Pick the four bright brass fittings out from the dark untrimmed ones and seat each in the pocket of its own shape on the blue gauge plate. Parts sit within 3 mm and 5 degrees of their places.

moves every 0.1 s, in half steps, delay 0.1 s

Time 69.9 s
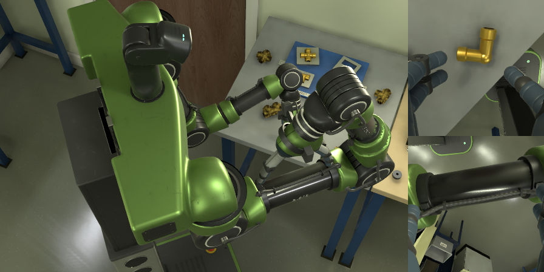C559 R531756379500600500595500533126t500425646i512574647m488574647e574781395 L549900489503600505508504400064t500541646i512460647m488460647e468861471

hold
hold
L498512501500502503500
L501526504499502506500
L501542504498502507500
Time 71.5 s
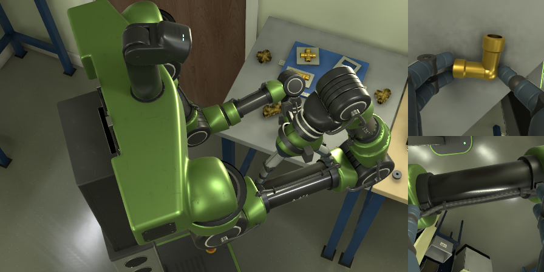C559 R531756379500600500595500533126t500425646i512574647m488574647e574781395 L550911490500600504506504400048t500533646i512468647m488468647e469860472

hold
Li500509499m500509499
L497488500
L497474500502502499500
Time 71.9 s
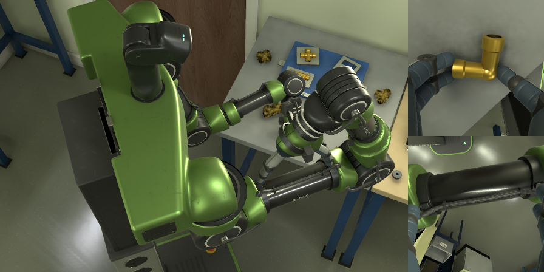C559 R532756379500600500595500533126t500425646i512574647m488574647e574781395 L550911490500600504506504400046t500532645i512468647m488468647e469860472

L496452498506512485500
L495430496514528462500
L490420497524538439500
L488424497532542420500
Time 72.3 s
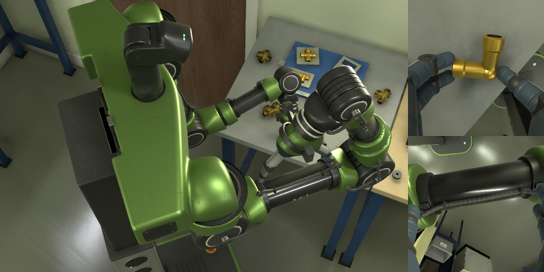C559 R532756379500600500595500533126t500425646i512574647m488574647e574781395 L550903490513599508498508400046t500532645i512469647m488469647e466861471

L488428497541544416500
L489428496550546417500
L492416496559552432500
L493402498568560453500
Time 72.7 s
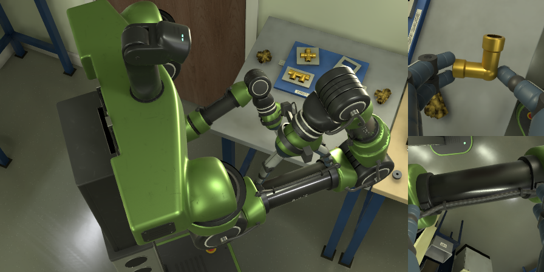C559 R531756379500600500595500533126t500425646i512574647m488574647e574781395 L549890490561577519483536408046t500532645i512469647m488469647e445862462

L498390501576564474500
L505388506582562492500
L517398519586560507500
L535418539589556517500
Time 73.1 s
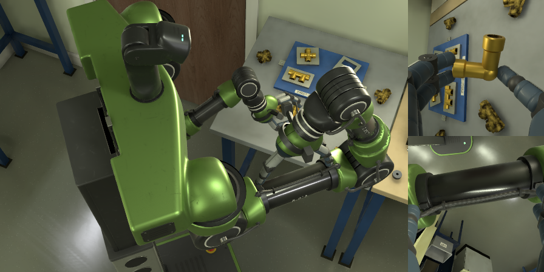C559 R532756379500600500595500533126t500425646i512574647m488574647e574781395 L550871490579557523463574444046t500532645i512469647m488469647e438861459

L550444555589552525500
L561468567589550530500
L565486571588550533500
L567494574588552539500
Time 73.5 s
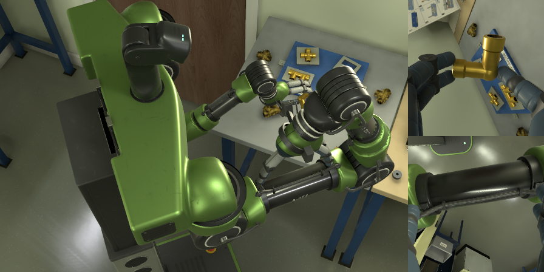C559 R532756379500600500595500533126t500425646i512574647m488574647e574781395 L559862500580554526443582502046t500532645i512469647m488469647e451862464

L566496576586554543500
L566496576581556549500
L566498576573558555500
L567496574563560563500
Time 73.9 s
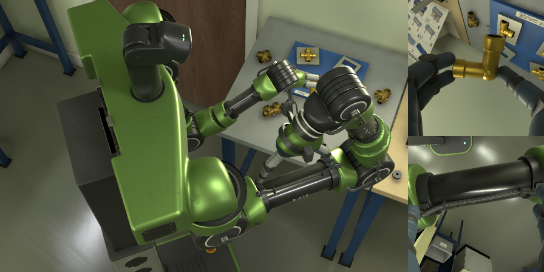C559 R531756379500600500595500533126t500425646i512574647m488574647e574781395 L570862513575560529436552557046t500532645i512469647m488469647e465861468

L567496574552564571500
L566494573540566578500
L563494573525568582500
L562492571513570583500
